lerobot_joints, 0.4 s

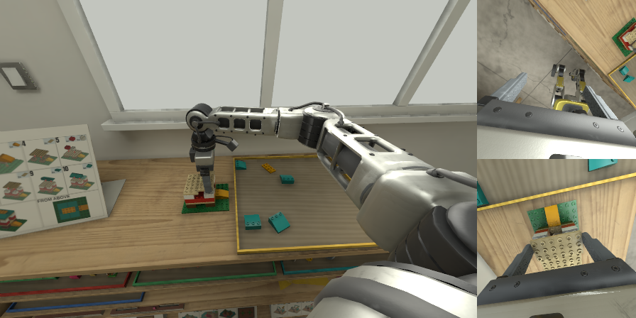R joints 87 37 -88 86 -92 90 -14, 504 -184 99, 0 0 -100, -88 47 0, 95. L joints -12 141 44 101 144 -97 41, 338 221 397, 0 0 -100, 0 -100 0, 110. Torso joints 387. Base. Head -33 35. Camera 114 -48 457, 69 -45 -57, -54 -84 0
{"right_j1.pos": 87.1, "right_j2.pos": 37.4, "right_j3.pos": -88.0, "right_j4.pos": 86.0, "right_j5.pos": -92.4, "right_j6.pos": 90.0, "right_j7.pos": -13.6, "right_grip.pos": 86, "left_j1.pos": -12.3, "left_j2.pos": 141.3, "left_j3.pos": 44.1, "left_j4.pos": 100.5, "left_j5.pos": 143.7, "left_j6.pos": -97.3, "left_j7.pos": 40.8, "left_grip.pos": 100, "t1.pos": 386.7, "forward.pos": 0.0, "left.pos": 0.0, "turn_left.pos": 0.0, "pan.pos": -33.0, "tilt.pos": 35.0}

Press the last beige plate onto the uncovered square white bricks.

{"right_j1.pos": 86.2, "right_j2.pos": 37.2, "right_j3.pos": -88.4, "right_j4.pos": 85.5, "right_j5.pos": -93.1, "right_j6.pos": 89.0, "right_j7.pos": -14.0, "right_grip.pos": 77, "left_j1.pos": -12.3, "left_j2.pos": 141.3, "left_j3.pos": 44.1, "left_j4.pos": 100.6, "left_j5.pos": 143.7, "left_j6.pos": -97.3, "left_j7.pos": 40.8, "left_grip.pos": 100, "t1.pos": 386.8, "forward.pos": 0.0, "left.pos": 0.0, "turn_left.pos": 0.0, "pan.pos": -33.0, "tilt.pos": 35.0}
